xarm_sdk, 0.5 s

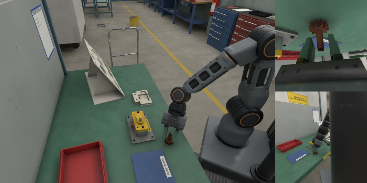R 324 214 48, 1 50 -87, -100 0 -1, 34. Base. Camera 241 696 633, 36 -72 -59, -90 -44 -1
arm.set_servo_cartesian([324.4, 214.2, 48.4, -179.5, 29.7, -89.6])
arm.set_gripper_position(304)
base.move(0.0, 0.0, 0.0)

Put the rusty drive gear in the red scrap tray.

arm.set_servo_cartesian([324.8, 214.5, 48.2, -179.4, 29.7, -89.6])
arm.set_gripper_position(0)
